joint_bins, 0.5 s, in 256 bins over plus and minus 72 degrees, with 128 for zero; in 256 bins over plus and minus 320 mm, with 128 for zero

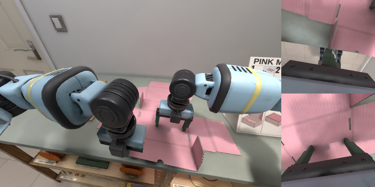R joints 133 25 -99 100 97 -84 79, 503 -83 15, 1 0 -100, -9 -100 0, 100. L joints 127 27 -84 126 98 -95 95, 364 73 46, 0 0 -100, -8 -100 0, 0. Torso joints 306. Base. Camera 227 11 382, 79 10 -60, 12 -99 0

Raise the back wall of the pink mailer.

131 128 130 128 130 125 129 233 129 128 130 128 131 127 128 0 128 128 128 128
